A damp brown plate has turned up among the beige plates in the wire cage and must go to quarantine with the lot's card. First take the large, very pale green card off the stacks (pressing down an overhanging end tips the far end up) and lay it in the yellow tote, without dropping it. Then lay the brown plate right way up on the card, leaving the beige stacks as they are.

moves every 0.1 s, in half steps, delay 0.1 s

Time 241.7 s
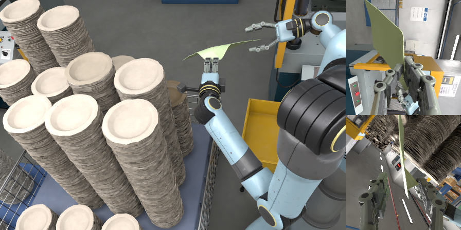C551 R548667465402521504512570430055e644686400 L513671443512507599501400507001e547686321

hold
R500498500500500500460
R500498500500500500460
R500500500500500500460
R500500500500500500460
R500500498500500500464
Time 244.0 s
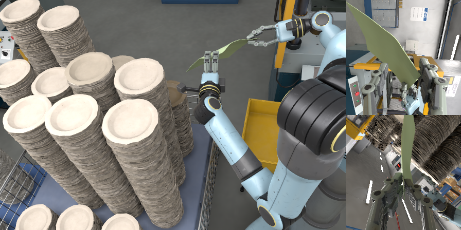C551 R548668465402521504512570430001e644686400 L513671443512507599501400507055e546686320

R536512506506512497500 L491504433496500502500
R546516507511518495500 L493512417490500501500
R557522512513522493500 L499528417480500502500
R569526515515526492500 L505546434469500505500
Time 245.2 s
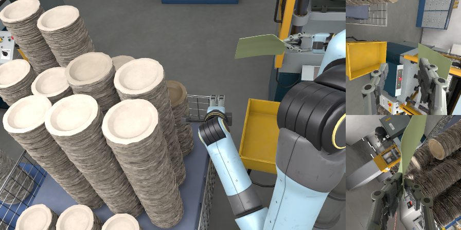C551 R589683474423527558493587451001e687678381 L516696408510561579508421561055e539679291

R573526514515528492500 L509550457465500504500
R563522513513524491500 L508542463470500503500
R551518509511520493500 L505536470475500503500
R539514508509516495500 L505528476480500502500
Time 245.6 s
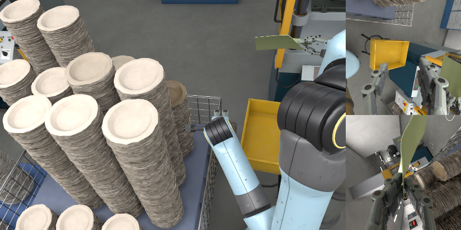C551 R603688477436524573490592461001e694674376 L518706399508577563510436577055e544680293

R526510505506512499500 L502518484486500501500
hold
hold
R500500500
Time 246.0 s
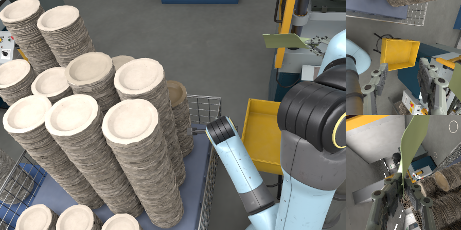C551 R607689478441522578489593465001e694673374 L518709396507582557510443581055e546681294

hold
hold
L502500498
R500504500 L500504500
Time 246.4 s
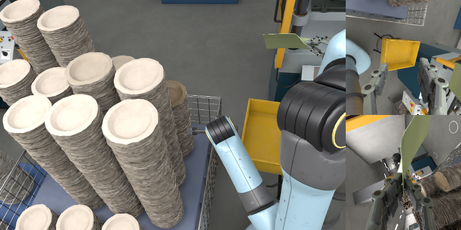C551 R607689478442522578489593465001e694673374 L518709397507582557510443581055e546681294

R500510500e500510500 L500510500e502510500
R500516500e500518500 L500516500e500518500
R500522500e502526502 L500522500e500526500
R500528500e500530502 L500528500e500530500
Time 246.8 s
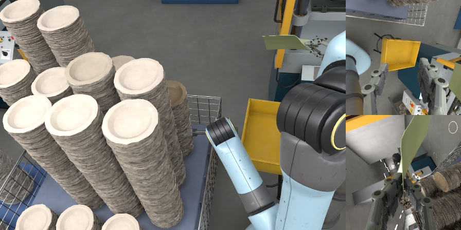C551 R607692478442522578489593465001e694676374 L518711397507582557510443581055e546684294

R500536500e500538500 L500536500e500538500
R500542500e500544500 L500542500e500542498
R500548500e498546500 L500548500e502544498
R500554500e496546498 L500554500e506544499
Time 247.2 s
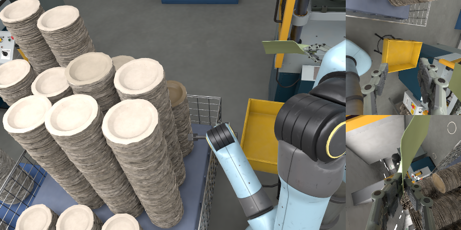C551 R607700478442522578489593465001e694684374 L518719397507582557510443581055e546692294

R500552500e496546498 L500552500e504544498
R500548500e498546498 L500548500e502544498
R500544500e500544500 L500544500e500544498
R500542500e500544500 L500542498e500544500
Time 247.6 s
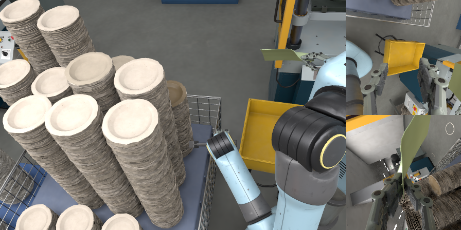C551 R607710478442522578489593465001e694693374 L518730397507582557510443581055e547701294

R500542500e502544500 L500542500e500544500
R500544500e500544500 L500544500e500544500
R500542500e500544500 L500542500e500544500
R500544500e500544500 L500544500e500544500
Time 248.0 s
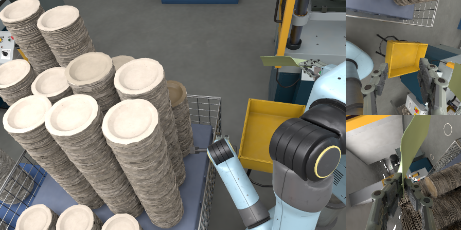C551 R607719478442522578489593465001e694702374 L518739397507582557510443581055e547710294

R502542498e502544500 L500542500e500544500
R502546498e500544500 L500546500e502544500
R500544500500500498500e500544500 L500542500e500544500
R500542500e500544500 L500542498e500544498
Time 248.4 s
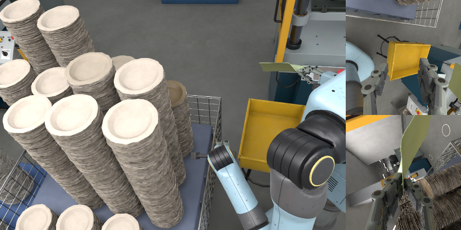C551 R607728478442522578489593465001e694711374 L518748397507582557510443581055e547718294

R500544500e500544500 L500544500e500544498
R500546500e500544500 L500546500e500544500
R500544500e500544500 L500544500e500544500
R500542500e502542502 L500542500e500544500
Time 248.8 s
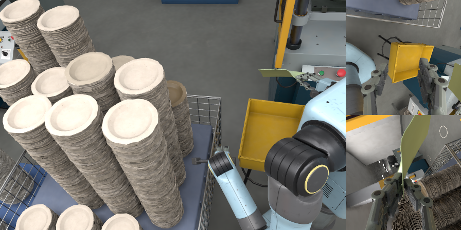C551 R607737478442523578489593465001e694720374 L518757397507582557510443581055e547727294

R500542500e502542500 L500542498e500544500
R500542500e502542500 L500542500e500544500
R500544500e500544500 L500546500e500544500
R500544500e500544500 L500544500e500544500
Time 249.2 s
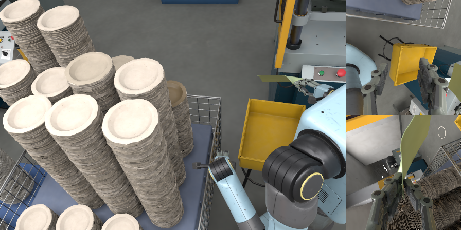C551 R607746478442523578489593465001e694729374 L518765396507582557510443581055e547736294

R500542500e500544500 L500542498e498544498
R500544498e500542500 L500544498e498544498
R500546498e500544500 L500548500e500544500
R500546500e502544500 L500544500e500544500
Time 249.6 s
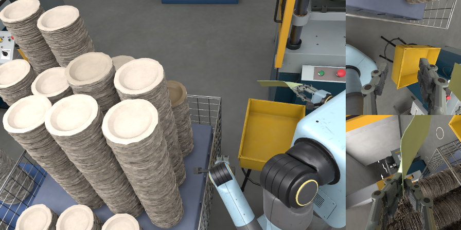C551 R607755478442523578489593465001e694737374 L518775396507582557510443581055e546745294

R500544500e502542502 L500542500e500544500
R500544500e502542502 L500544500e500544500
R500544500e502542502 L500546500e500544500
R500546500e500542502 L500546500e500544500
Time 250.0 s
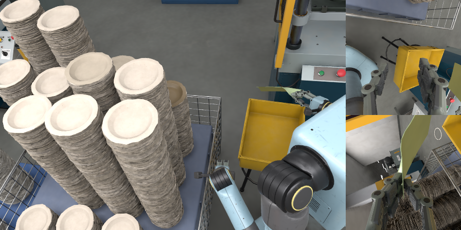C551 R607764478442523578489593465001e694746375 L518784396507582557510443581055e546754294

R500544500e502542502 L500542500e498542500
R500544500e500542502 L500544500e498542500
R500542500e502542502 L500542500e498542500
R500544500e502542502 L500544500e498542500
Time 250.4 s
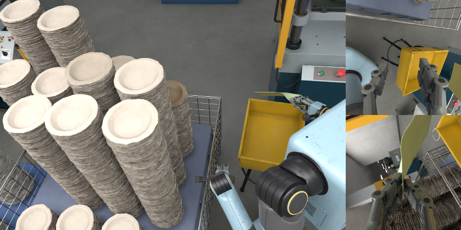C551 R607773478442523578489593465001e694754375 L518793396507582557510443581055e546762294

R500542500e502542502 L500542500e498542498
R500544500e502542502 L500546500e498542498
R500542500e502540502 L500544500e496542498
R500538500e504540502 L500538500e494542499
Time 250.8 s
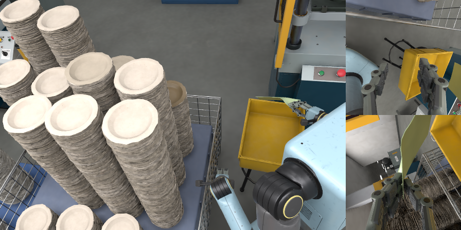C551 R607782478442523578489593465001e695763375 L518802396507582557510443581055e546771293

R500530500e507538507 L500530500e492542499
R500524500e506530505 L500524500e494532499
R500518500e502520502 L500518500e496520500
R498510500e498510500 L500510500e500508500
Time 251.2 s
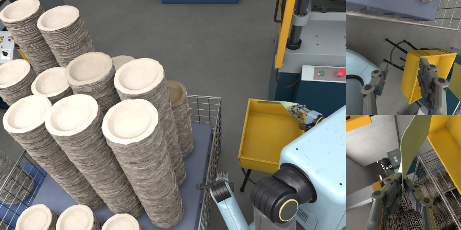C551 R607788478442523578489593465001e696769376 L518808397507582557510443581055e544778293

hold
hold
hold
R500528498496496500500
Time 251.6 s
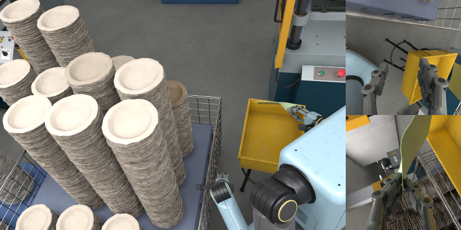C551 R607789478442523578489593465001e696769376 L518809397507582557510443581055e544778293

R500558498494494499500
R500584500498496500500
R498596500504498502500
R498606498506502505500
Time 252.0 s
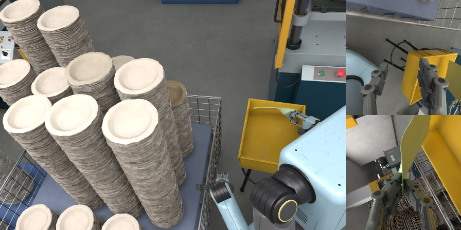C551 R606804478439523576490593464001e690772374 L518809397507582557510443581055e544778293

R500608498506506505500
R501600494500508500500
R499586490494508495500
R498564484485508488500
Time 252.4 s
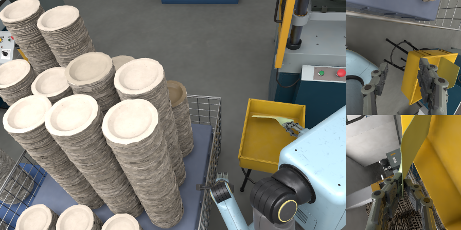C551 R606824477443521579487593466001e679777372 L518809397507582557510443581055e544778293

R496548481479506486500
R496538477477504486500
R496536477477502486500
R496532479477498486500
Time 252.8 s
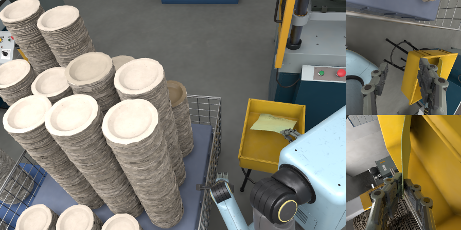C551 R605833473449538577495588453001e675778368 L518809397507582557510443581055e544778293

R496530479477496488500
R496526483479492490500
R497522488481490490500
R497520492483488492500
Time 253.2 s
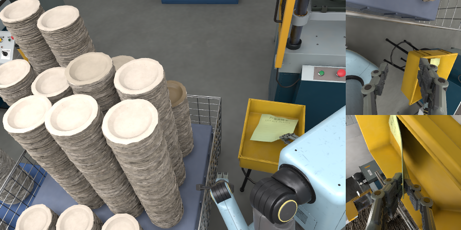C551 R604838470449553568504580441001e675778369 L518809397507582557510443581055e544778293

R497520490485488494500
R497520490485490494500
R497518492487492493500
R497518494487494491500
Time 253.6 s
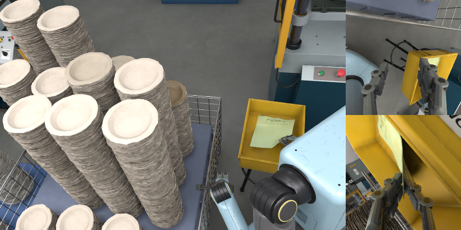C551 R604842468447562558512573433001e676779372 L518809397507582557510443581055e544778293

R499518492487494489500
R499518492485494488500
R499518492487496489500
R499516494489496491500
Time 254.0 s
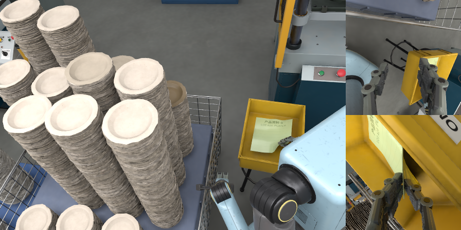C551 R603846466450571550520566427001e674780375 L518809397507582557510443581055e544778293

R499512494491496491500
R500506496
R500502498496500498500
hold
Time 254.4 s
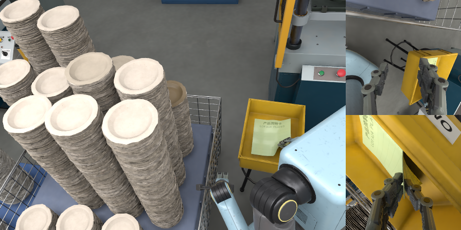C551 R603848465452575546524562425001e673781376 L518809397507582557510443581055e544778293

hold
R500500500500500500540
R500500500500500500540
R500500500500500500540
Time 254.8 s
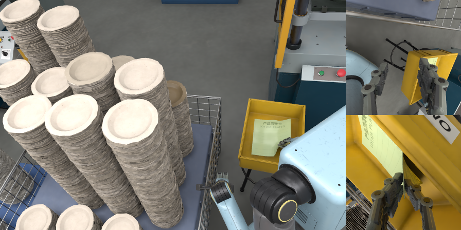C551 R603848465453575546524561425012e673781376 L518809397507582557510443581055e544778293

R500498500500500500540
R500498500500500500535
hold
hold
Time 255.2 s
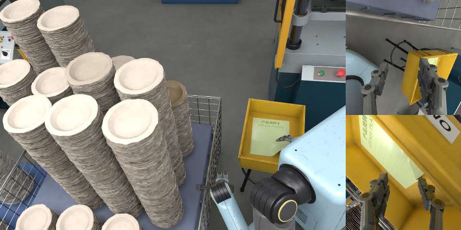C551 R603848465453575546524561425060e673781376 L518809397507582557510443581055e544778293

hold
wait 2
R509486491
R516470482
R520454478502498500500
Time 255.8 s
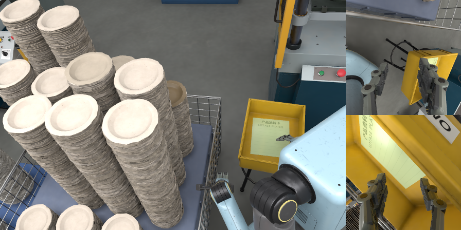C551 R604846464453575546524561425060e675779374 L518809397507582557510443581055e544778293

R513446487502496500500
R491444511502492500500
R464444534502488498500
R442442556504484498500
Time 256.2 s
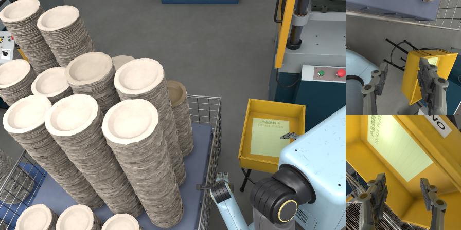C551 R605836464451575545527562426060e678779376 L518809396507582557510443581055e544778293

R431442563504482498500
R427440567504480498500
R427440565504480498500
R427438565504480498500
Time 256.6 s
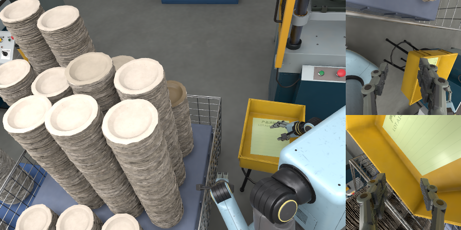C551 R591824476447574541537564432060e666785390 L518809397507582557510443581055e544778293

R425438562504480498500
R423436558506480499500
R422438554506480499500
R422436552504480498500
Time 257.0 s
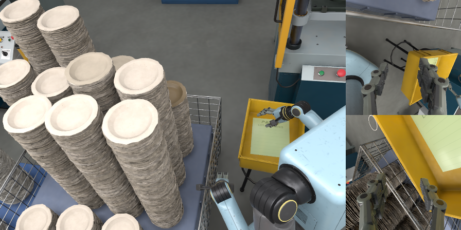C551 R576811488442573535547565441060e651786405 L518809397507582557510443581055e545778293

R420436550504480498500
R417434545506480499500
R415434541506478499500
R414432537504478498500
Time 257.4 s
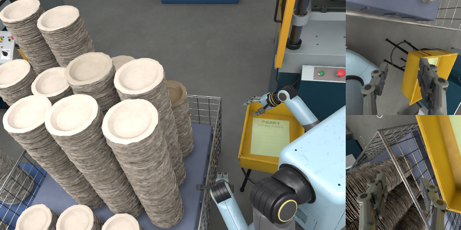C551 R559798498438573529556567451060e633782419 L518809397507582557510443581055e545778293

R414434533504480498500
R411432525506480499500
R409432520506478499500
R410432517506478499500
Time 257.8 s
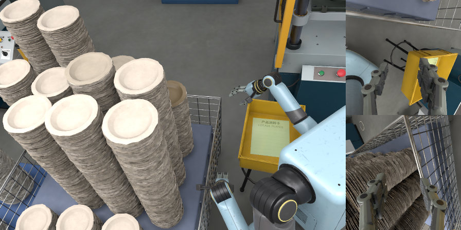C551 R541785504436573522563567462060e616773431 L518809397507582557510443581055e545778293

R410434515506480501500
R409434508506480501500
R407432504504480498500
R407432500504478498500
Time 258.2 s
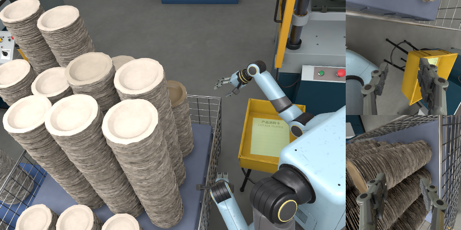C551 R522772506433573515569568474060e602760439 L518809397507582557510443581055e545778293

R408434498506480499500
R408436496506480499500
R412438495506482499500
R422444494504482500500
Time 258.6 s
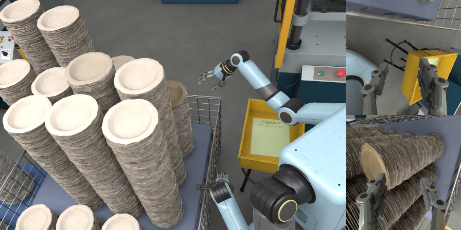C551 R503759505433574507573567487060e590741446 L518809397507582557510443581055e545778293

R432452493504486500500
R446462496504488500500
R458470498502492500500
R476484499
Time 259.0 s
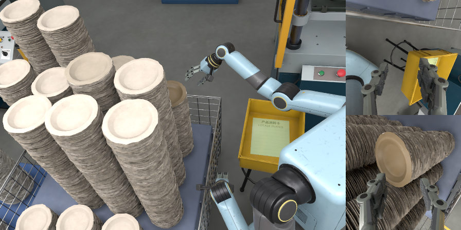C551 R490750504434575503575567497060e584724450 L518809397507582557510443581055e545778293

R492494499500500502500
R500500500500500502500
hold
hold
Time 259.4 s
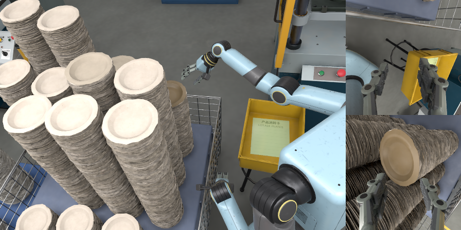C551 R488748504433574502574567498060e584722450 L518809397507582557510443581055e544778293

hold
R502506500 L500504500
R500522500e498524502 L500518498e500516498
R500540500e498548502 L500536498e500532498
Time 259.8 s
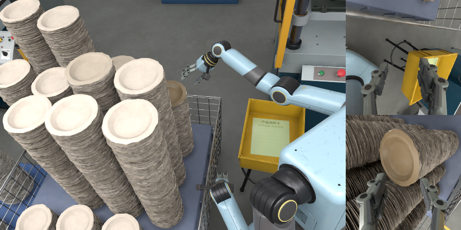C551 R488750504433574502574567498060e584724450 L518810397507582557510443581055e545779293

R500556500e496564502 L500552498e500542498
R500554500500500500500e496564502 L500554500e502542500
R500548498e496562502 L500548500e500542500
R500536500e496558502 L500538500e496542500
